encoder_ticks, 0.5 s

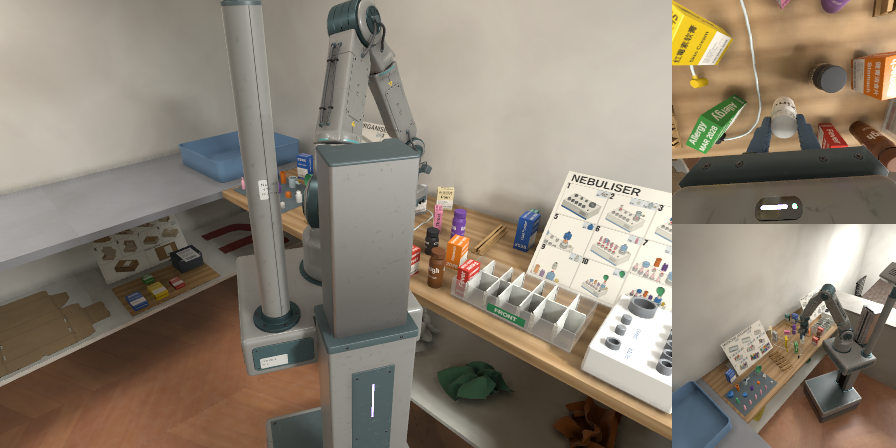R joints 24 27 -28 134 31 25 -18, 295 -268 902, 0 0 -100, -86 -50 0, 35. Torso joints 554. Base. Camera -677 177 1450, 86 -21 -46, -25 -97 -2
2318,2352,1724,3574,2400,2331,1840,35,554,0,0,2048

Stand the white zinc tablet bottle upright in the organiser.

2313,2216,1577,3548,2231,2479,1858,30,554,0,0,2048
